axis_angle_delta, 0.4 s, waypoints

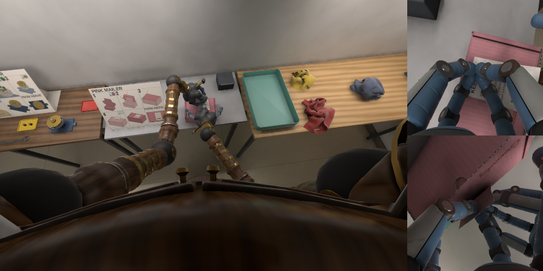R 640 -42 119, 85 1 -53, 53 0 85, 0, tips 0 -8 177, 116 0 177, 0 8 178, -116 0 177. L 724 -41 116, 14 -57 -81, -54 -73 42, 4, tips 0 13 178, 12 2 178, 1 -10 178, -12 2 179. Base. Camera 92 -4 1043, 37 -2 -93, -6 -100 0

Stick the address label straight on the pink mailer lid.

right position: 0.0 0.0 0.1; thumb: 0.0 0.7 -0.4; index: 0.1 0.0 0.0; middle: 0.0 -0.7 -0.4; ring: 0.0 0.0 0.0
left position: -0.2 -0.3 -1.4; rotation: 0.69 -0.65 0.33 0.8; gripper: 0.0; thumb: 0.0 -0.3 -0.1; index: -0.4 0.1 -0.2; middle: 0.1 0.4 -0.1; ring: 0.3 0.1 -0.2
base: 0.0 0.0 0.0
